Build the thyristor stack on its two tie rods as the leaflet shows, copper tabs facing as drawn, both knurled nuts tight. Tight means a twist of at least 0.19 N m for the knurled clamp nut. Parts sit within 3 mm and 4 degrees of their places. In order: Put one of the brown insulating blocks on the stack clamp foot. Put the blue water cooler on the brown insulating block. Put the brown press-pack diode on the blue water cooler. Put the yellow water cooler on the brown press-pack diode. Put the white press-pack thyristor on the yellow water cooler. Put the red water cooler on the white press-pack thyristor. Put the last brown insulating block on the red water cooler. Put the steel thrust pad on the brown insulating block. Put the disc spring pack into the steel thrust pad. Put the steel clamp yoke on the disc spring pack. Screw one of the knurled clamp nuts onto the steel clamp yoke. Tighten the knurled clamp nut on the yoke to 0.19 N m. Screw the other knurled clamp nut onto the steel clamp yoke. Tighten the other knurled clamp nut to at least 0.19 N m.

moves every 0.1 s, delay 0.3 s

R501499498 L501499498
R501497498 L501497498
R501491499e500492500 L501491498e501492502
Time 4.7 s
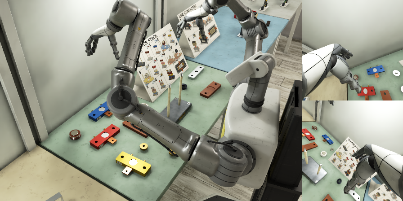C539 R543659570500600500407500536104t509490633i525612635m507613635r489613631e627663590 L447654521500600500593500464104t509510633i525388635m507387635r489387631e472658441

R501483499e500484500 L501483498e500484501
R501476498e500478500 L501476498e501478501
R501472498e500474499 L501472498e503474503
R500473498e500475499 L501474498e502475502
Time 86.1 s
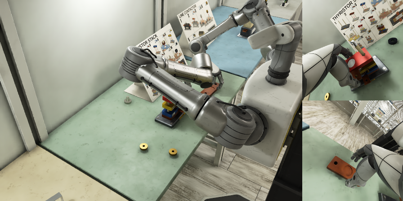C539 R579738583500600500577500436072t512507634i526596635m507595636r489544571e624638596 L528714531500600500583500444085t511498634i527398635m508397635r489454560e483634465

Rt501504500i500495500m500495499 L501475498t499508499i499493499m499492500r500502505
R501499499t501504500i500495500m500495499 L501468499t499509500i499491499m499491500r500503507
R501499499t501504500i500495500m500495500 L500466499t499505500i499495499m499495500r500502508
Rt501504500i500495500m500496500 L500470499i500499500m500499500r500501506e503479492
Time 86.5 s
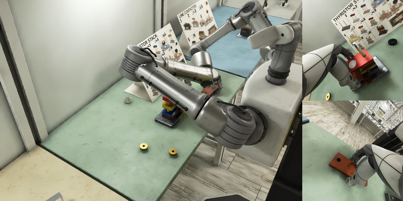C539 R579745583500600500577500437061t512513634i526590635m507589636r489544571e622642597 L528711531500600500583500444088t510500634i527396636m508396635r489454560e483632464

Rt500499500i500495500m500496500 L500479499i500502500m500502500r500500504
Rt500505500i499497500 L500488499t500499500m500503500
Rt502524496i499489498m499489497r500500497 L500495499i500502500
Rt504542488i498482496m499483494 Lr500500501
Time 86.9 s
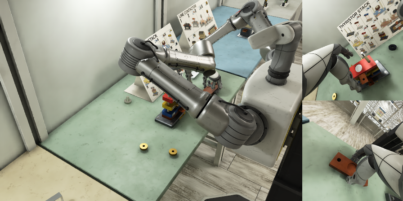C539 R580745583500600500577500437052t513516634i526584635m507584635r489544571e622642597 L528697531500600500582500443103t509508633i526389635m507388635r489457569e484623460

Rt505547484i498478495m499479493r500500497 L501499498
Rt505547483i498476494m499477492r500500497 L501499498
Rt505546484r500500497
Rt505546484r500500497
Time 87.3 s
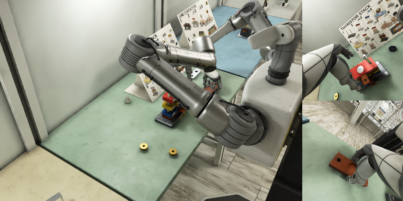C539 R579745583500600500577500437048t513518634i526582635m507582635r489544569e622642597 L528694531500600500582500443100t509507634i526391635m507391635r489457571e484621459

Rt505546483r500501497
Rt505546483r500501497
R500496499t505546483r500501497 L499498499t501496500i500505500m500504500
R500490499t505546483r500501497e498494499 L495494500t501493500i500508500m500507500
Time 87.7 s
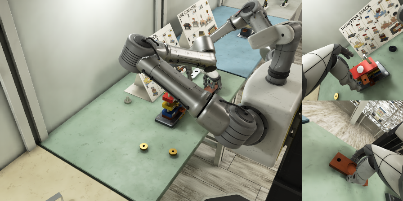C539 R579745583500600500577500437048t513519634i526582635m507582635r489544566e622642597 L528694531500600500582500443100t509507634i526391635m507391635r489457571e484621459

R500480497t505546483 L488491503t502490500i500510500m500510500
R501468493t505546483r500501498 L477489507500501500500t502490500i500510500m500511500
R501457486500499500500t504546483r500501499 L466488512500502500500t502490500i500511500m500511500
R499451474t504546483 L456487516500503500500t502489500i500511500m500511500
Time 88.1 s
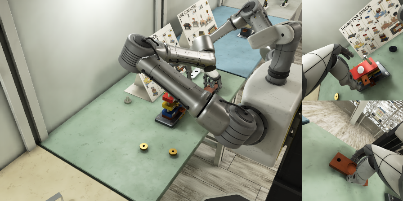C539 R580743583500600500577500437047t513519634i526582635m507582635r489545562e622641597 L527693532500600500582500443092t510503634i526396635m507394635r489457571e484620459

R497449464t504546483 L449489518501505500500t502489500i500511500m500511500e487506481
R492450457500499499500t504546483e497478493 L445492520501507500500t502489500i500511500m500511500e487509482
R486454455499498499500t504546483e486479494 L445495520501509500500t501491500i500505500m500505500e488513486
R480457454499498499500t504546483e477481494 L445499520501511500500t500498500i500504500m500505500e489516489
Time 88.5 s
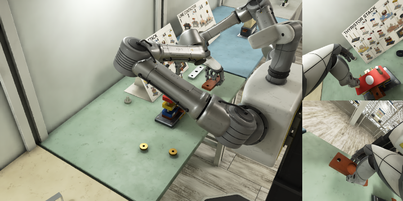C539 R580726577499600501578501437047t513519634i526582635m507582635r489546560e628632595 L513689537500600499581499441066t512491634i526409635m507408635r489457571e479621452

R473460455499498500500t504546483e468483493 L446505520502512501500t500498500i500502500m500503500e490518492
R466463458499498500500t504546483m499477493e460484491 L448510519502513501500t500499500m500502500
R459465462499498500500t504546483e453484488 L453516517501514501500t501484497i499508499m500507498r500500498
R453467466499498500500t504546483e449486485 L460525514501514500500t500499500i500501500m500501500r500499500
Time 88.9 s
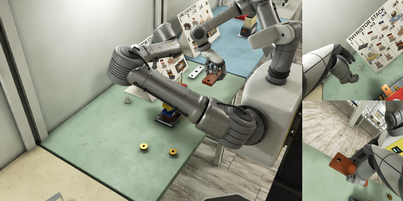C539 R574706558500600501579501439047t513519634i526582635m507582635r489546560e625623592 L489687547501600498572498431046t514480634i526418635m507417635r489457571e474625446

R448471471t504546483e447489482 L471532511502511500500t500493499i500504499m500504499r500500499
R444475476500499500500t504546483e445493479 L483538506502507501500t499507502i500496501m500497502r500500501
R445479480500498500500t504546483e447497478 L493543502m500498501
R448483485t504546483e452500478 L499551500501501501500t499505501i500497501
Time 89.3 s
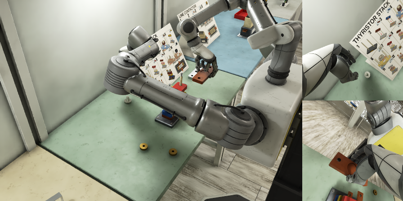C539 R557691542500600501581500442047t513519634i526582635m507582635r489546560e606615587 L468694555501600498556498417031t515471632i525424635m507423634r489457570e471634445

R456491491500499502500t504546483e461504481 L501552499
R469501495500499502500t504546483e472508487 L501545499
R482508498t504546483e481509493 L502534499501500500500
R493512499t504546483 L502521499
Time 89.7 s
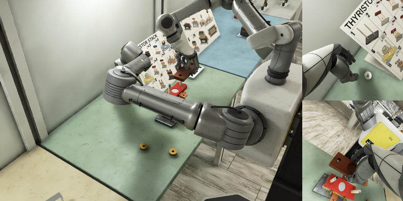C539 R533682534502600500582499443047t513519634i526582635m507582635r489546560e584613577 L463713557500600499551499414041t514478634i525421636m507421635r489457571e470646447

R500510499t504546483 L502511499
Rt504546483 L502504499
R501500499t504546483
Rt504546483
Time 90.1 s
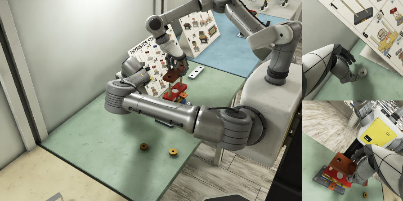C539 R524685533500600500583500444047t513519634i526582635m507582635r489546560e576615574 L463729557500600500551500414041t514478634i525421636m507420635r489457571e469657448

Rt504546483
Rt503546483
Rt503546483
Rt503546483 L502499500
Rt503546483
Rt503546483
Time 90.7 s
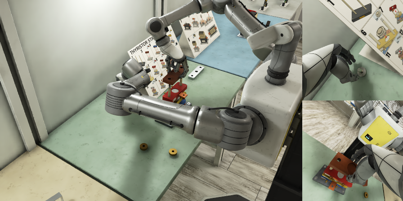C539 R524687533500600500583500444047t513519634i526582635m507582635r489546560e576616574 L463731557500600500551500414041t514478634i525421636m507420635r489457571e469658448

Rt503546483
Rt503546483
R501499499t503546483
R502500500t503546483
R503502500t503546483
R503505500t503546483
R502507500t503546483
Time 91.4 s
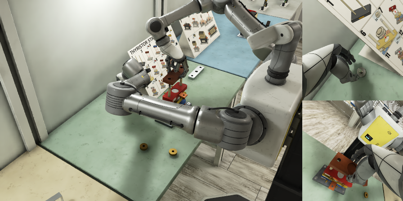C539 R524687534500600500583500444047t513519634i526582635m507582635r489546560e576616574 L464731557500600500551500414041t514478634i525421636m507420635r489457571e470658448

R501508499t503546483
R501507498t503546483
R501504499t503546483
Rt503546483
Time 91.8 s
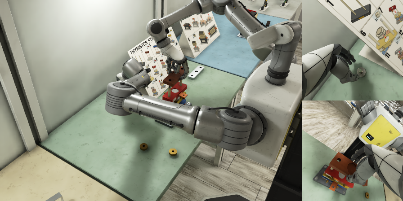C539 R524689534500600500583500444047t513519634i526582635m507582635r489546560e576617575 L464731557500600500551500414041t514478634i525421636m507420635r489457571e470658448

Rt503546483
Rt503546483
R501499499t503546483
R501504499t503546483
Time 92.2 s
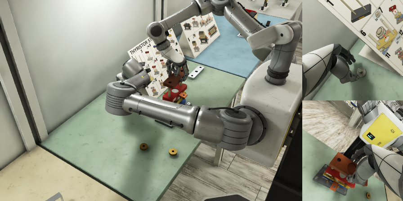C539 R525692534500600500583500444047t513519634i526582635m507582635r489546560e576619575 L464731557500600500551500414041t514478634i525421636m507420635r489457571e470658448

R501510499t503546483
R500520499t503546483
R500529499t503546483
R501528499t503546483
R502522499t502546483e493512500
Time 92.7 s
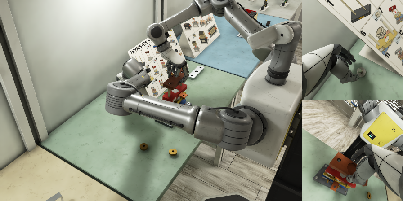C539 R525694534500600500583500444047t513519634i526582635m507582635r489546560e575620576 L464731557500600500551500414041t514478634i525421636m507420635r489457571e470658448

R501513499t502546483e494508499
R501507499t502546483e496505499
R501502499t502546483
Rt502546483
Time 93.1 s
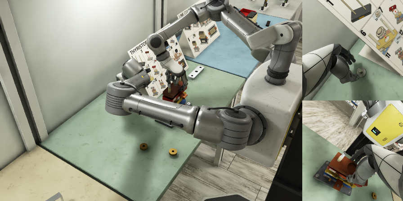C539 R524706534500600500583500444047t513519634i526582635m507582635r489546560e573626577 L464731557500600500551500414041t514478634i525421636m507420635r489457571e470658448

Rt502546483i497476494m500477492
Rt502546483
R501501499t501538489i498480496m499481495 Lt500497500i500502500m500502500
R501500499t500515497i499492499m499493498 L501502499t501494500i500506500m500505500
R501499499t500499500i500501500m499500500 L502508499t501494500m500505500
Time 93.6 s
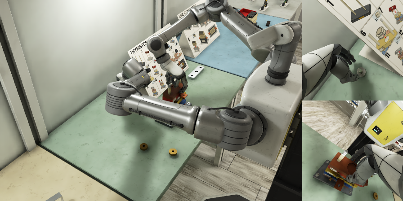C539 R524708534500600500583500444047t513519634i526582635m508582635r489546560e572626576 L464731557500600500551500414041t514478634i525421636m507420635r489457571e470658448

Rm500501500 L502515500t501495500i500506500m500505500
R501498499i500501500 L502520500t501496500i500506500m500505500
R501493499t500501500i500501500m500501500 L501518499t501496500i500506500m500505500
R501487499t500499500i500503500m500502500 L501513498t501496500i500506500m500505500
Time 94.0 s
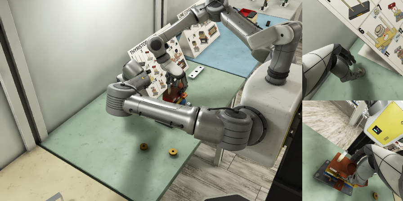C539 R525708534500600500583500444051t513516634i526583635m507583635r489546560e572626576 L464733557500600500551500414031t515473634i525426636m507425635r489457571e470660448

R501477499t499495500i500507500m499506500r500499503 L501505499t501496500i500506500m500505500
R501469499t499492500i500509500m499509500r500499506 Lt501496500i500506500m500505500
R501473499i500508500m500509500r500499506 Lt501496500i500506500m500506500
R500481499i500504500m500504500r500499506 Lt501496500i500506500m500506500
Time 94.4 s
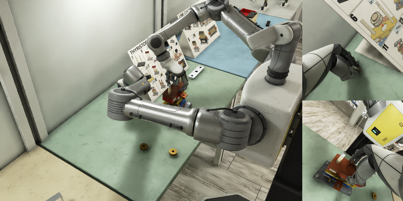C539 R525704534500600500583500444054t513516634i526586635m507585635r489546560e573625576 L464741557500600500551500414020t515468634i525433636m507431636r489457571e470665449

R500490499t500499500i499500500r500499505 Lt501496500i500507500m500506500
Rm500498500r500499504 Lt500499500i500503499m500501499
Rt500501500 Lt501492498i499505498m500503498r500500499
Ri500499500m500499500 Lt502484494i498507496m499507496r500500497
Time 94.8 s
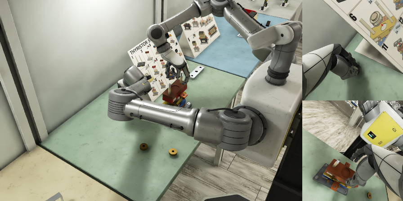C539 R525694534500600500583500444070t512508634i526594636m507594635r489545568e575620576 L464741557500600500551500414010t516465634i526439636m507437636r489457571e470666449

Lt502478491i497510495m499510495
Rr500500501 Lt502479492r500500497
Lt502480493i497512496m500510496r500500497
Lt502481494r500500497
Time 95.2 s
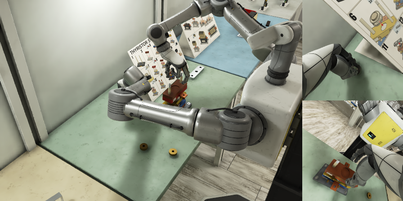C539 R525694534500600500583500444068t512509634i525593636m507593635r489544571e575620576 L464741557500600500551500414007t516463634i526441636m507438635r489456569e470666449

Lt502480493r500500497
Lt502480493m499510495r500499497
L501498499t502480492r500499497
R501494500 L501494499t502480492r500499497
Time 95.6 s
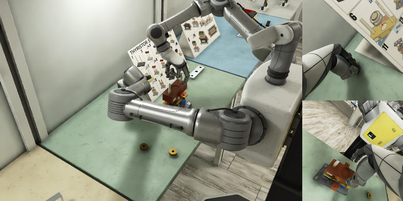C539 R525694534500600500583500444068t512509634i525593636m507593635r489544572e575620576 L464741557500600500551500414006t516462634i526441636m507439635r489456566e470666449

R502489503 L501487499t502480492
R505483513500501500500 L502475499t501480493r500499498e500482502
R509480524500503500500 L503464498500498500500t501480493
R513483538500507500500 L506453497500495500500t501480493r500499499
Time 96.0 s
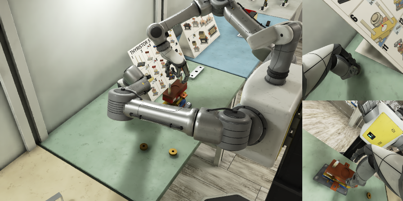C539 R525693534500600500583500444068t512509634i525593636m507593635r489544572e576619576 L464739557500600500551500414006t516462634i526441636m507439635r489455562e470665449

R516491548500511500500 L511447495500493500500t501480493r500499499
R517500552500515500500 L517442494500492500500t501480492e502464498
R517508551501518499500e528512514 L523444491499492500500t501480492e505461500
R516516548501521499500e525513513 L531447487499491500500t501480492e506464500
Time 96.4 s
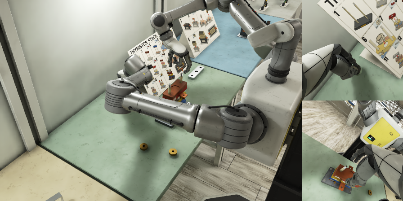C539 R528686547500600500578500438068t512509634i525593636m507593635r489544572e583616580 L466723556500600500555500417006t516462634i526441636m507439635r489454561e469656447

R514521543501523500500e523515514 L536450484499490500500t501480493e507466501
R513529538501523500500e520519513 L542458482499490499500t501480493e509469503
R511534534501523500500e517521512 L546463481499491499500t501480493e510470505
R510540529501522500500e514523511 L549470479499492500500t501480493e512473507
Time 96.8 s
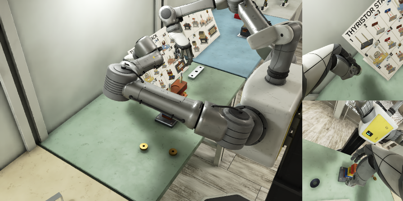C539 R535691570501600500557499418068t512509634i525593636m507593635r489544572e598620587 L477700552500600501566501425006t517462634i526441636m507439635r489454560e470640445

R508544524501521501500e511524510 L552475478499492500500t501480493e514475510
R506548517501517501500e506526508 L554481477499492500500t501480493e515478513
R504549511501512501500e500527507 L554486477498493500500t501480493e516480516
R502546506500508501500e496526505 L547493479498495499500t501480493e516485516
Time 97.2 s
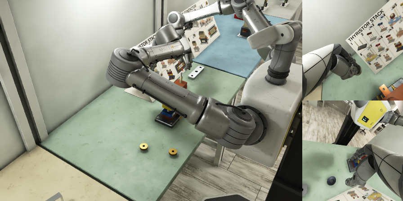C539 R540707585501600500526499403068t512509634i525593636m507593635r489544572e607629592 L497685544500600501575501434006t516462634i526441636m507439635r489454560e474626446

R501540502500504501500 L538499483499496499500t501480493
R500529499501502501500 L525508488499497500500t501480493
R500517497 L513517494t501480493
R500507498 L506526497t500480493
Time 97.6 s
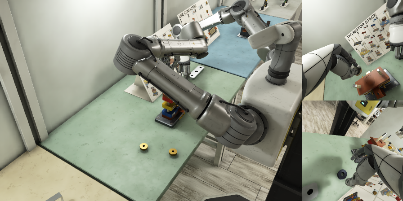C539 R542728590501600499509499400068t512509634i525593636m507593635r489544572e609639595 L518681535500600501581501442006t516462634i526441636m507439635r489454560e481618451

R500502498 L502531498t500480493
L501526498500500499500t500480493
L501517498t500480493
L501507498t500480493
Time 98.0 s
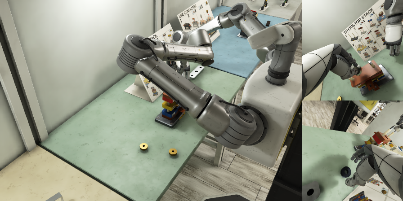C539 R542735590500600500508500400068t512509634i525593636m507593635r489544572e608644596 L524690533499600500582500443006t516462634i526441636m507439635r489454560e483620456

Lt500480493
Lt500480493
Lt500480493
Lt500480493
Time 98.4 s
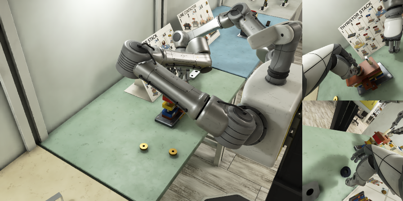C539 R541735590500600500508500400068t512509634i525593636m507593635r489544572e608644596 L524697533500600500582500443006t516462634i526441636m507439635r489454560e481626458

Lt500480493
L500498498t500480493
L499498498t500480493
L499499498t500480493
Lt500480493m500509496
Lt500480493
Lt500480493
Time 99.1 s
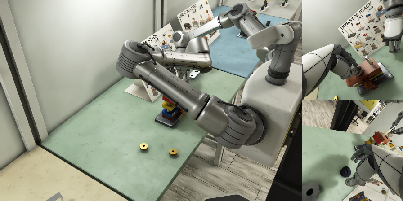C539 R541735590500600500508500400068t512509634i525593636m507593635r489544572e608644596 L523697533500600500582500443006t516462634i526441636m507439635r489454560e481626458

L501499499t500480493
L503501500t500480492
L503503500t500480492
L502503500t500480492
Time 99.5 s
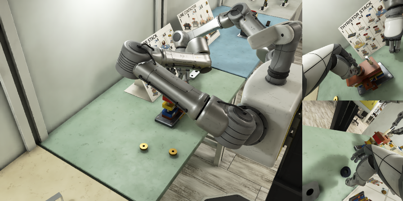C539 R541735590500600500508500400068t512509634i525593636m507593635r489544572e608644596 L523697533500600500582500443006t516462634i526441636m507439635r489454560e481626458

L501504499t500480493i497512495
L500506498t500480493
L500507498t500480493
L501505499t500480492
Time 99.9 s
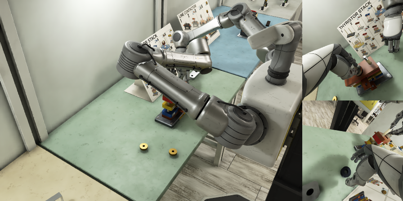C539 R541735590500600500508500400068t512509634i525593636m507593635r489544572e608644596 L524698534500600500582500443006t516462634i526441636m507439635r489454560e482627459

L501502499t500480492
L500501498t500480493
Lt500480493m499509496
Lt500479493i497511496
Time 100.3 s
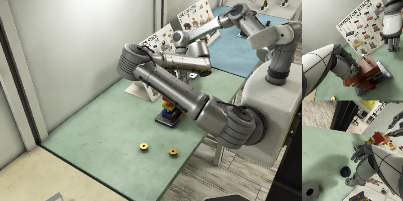C539 R541735590500600500508500400068t512509634i525593636m507593635r489544572e608644596 L524701534500600500582500443006t516463634i526442636m507439635r489454560e481629460

Lt500479493
R500501499t500503500i500497500m500497500 Lt500488497i499506498m499505498
R501504500t501505500i500495500m500495500 L500499498t500499500i500501500m500501500
R501510500m500495500 Lt500501500i500500499m500499500
R501518499t501504500i500495500m500495500 Li500499500m501499500
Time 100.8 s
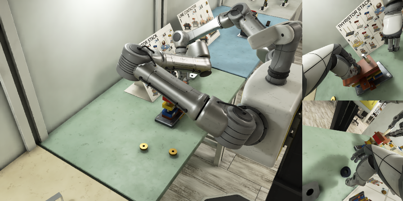C539 R541735590500600500508500400068t512509634i525593636m507593635r489544572e608644596 L524701534500600500582500443006t516463634i525441636m507439635r489454560e481629460

R501520499t501504500i500495500m500495500 L500496499t500500499m500499499e502495500
R500514499t501504500i500495500m500495500 L500489499t500501500i500499500m500499500
R500507499t501504500i500495500m500495500 L501484498t499504499i499496499m500495499
R500502498t501504500i500495500m500495500 L501482498t499508499i499489499m500491500r500502505
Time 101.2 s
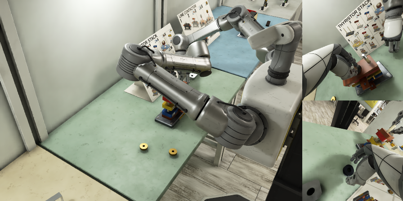C539 R542741590500600500508500400056t513514634i525587636m507587636r489544572e607648596 L524701534500600500582500443010t516465634i526440636m507437636r489454560e481629460

Rt501504500i500495500m500495500 L501486498t499508500i500488500m500491500
Rt501504500i500495500m500495500 L500493499t499504500r500500507
R501499499t501504500i500495500m500495500 L500498499t500500501r500501506
Rt501504500i500495500m500495500 Lr500501506
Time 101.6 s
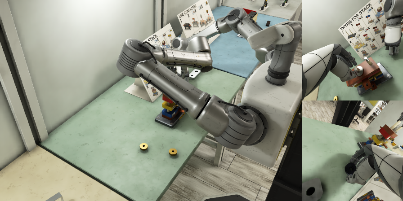C539 R542745590500600500508500400045t513519634i525580636m507580635r489544572e605650596 L524695534500600500582500443022t515470633i525433635m507431635r489455562e482625459

Rt501504500i500494500m500495500
Ri500498499m500498499 Lt500499500
Rt501512498i499495499m500495498r500500497
Rt502520495i499492497m500492496
